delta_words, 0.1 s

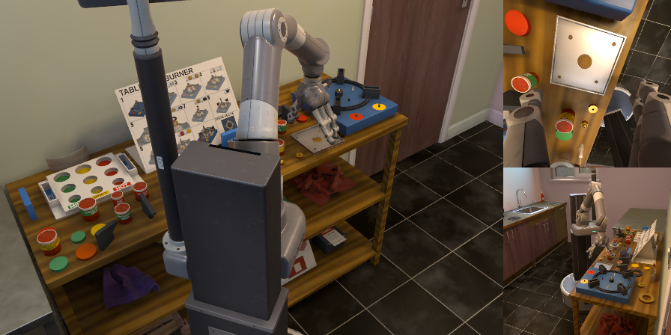R 171 924 1452, -1 100 -1, 69 0 -73, 152, tips 0 -93 176, 30 90 178, 0 90 178, -30 123 158. Base. Camera 1010, -2 60 80, 100 4 0

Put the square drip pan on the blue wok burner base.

R left 7 down 20 away 17 cw 14t500500500i500500500m500500500r500502499
